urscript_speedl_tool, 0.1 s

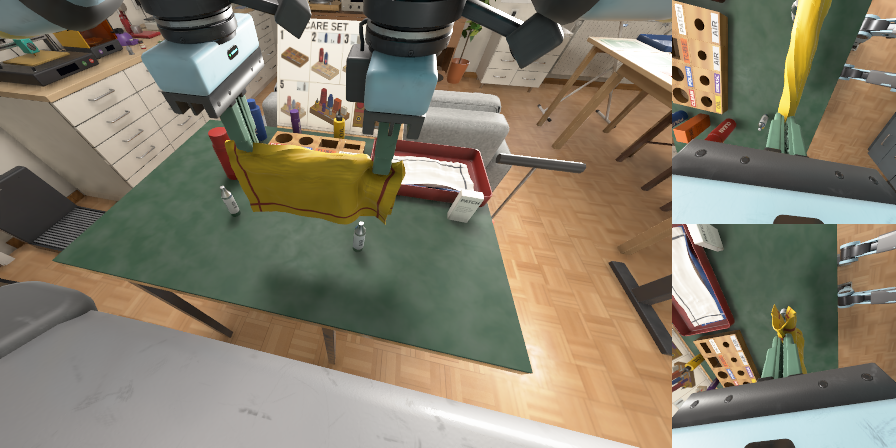R 58 171 232, 2 100 8, -20 8 -98, 2. L -118 173 269, 2 100 8, -22 8 -97, 2. Base. Head 12 52. Camera 416, 0 79 61, 100 0 0

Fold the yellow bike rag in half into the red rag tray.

speedl(in_tool([0.000, 0.000, 0.000, 0.00, 0.00, 0.00]), a=5) # right
rq_move(255) # right
speedl(in_tool([0.000, 0.000, 0.000, 0.00, 0.00, 0.00]), a=5) # left
rq_move(255) # left
set_base([-0.007, -0.046, 0.00])
set_head([0.00, 0.00])
